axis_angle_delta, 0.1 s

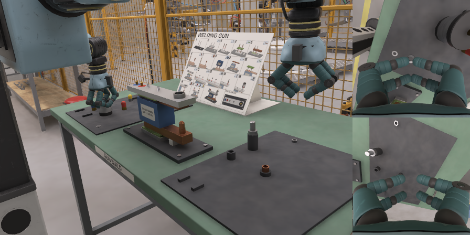R 460 -383 166, 0 0 -100, 32 -95 0, 18, tips 19 -17 109, 19 17 109, -19 17 109, -19 -16 109. L 269 279 50, 0 0 -100, 86 50 0, 4, tips 19 10 109, 19 -11 110, -19 -7 108, -19 6 108. Base. Camera -129 -778 381, 52 79 -33, 81 -58 -9

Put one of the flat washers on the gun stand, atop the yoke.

right gripper: 1.8; thumb: 0.0 0.0 0.0; index: 0.0 0.0 0.0; middle: 0.0 0.0 0.0; ring: 0.0 0.0 0.0
left position: 3.8 -0.5 6.8; rotation: 0.04 0.08 -1.00 0.8; gripper: 0.0; thumb: 0.0 -0.2 -0.1; index: 0.0 0.5 -0.4; middle: 0.0 0.2 -0.1; ring: 0.0 -0.2 -0.1
base: 0.0 0.0 0.0
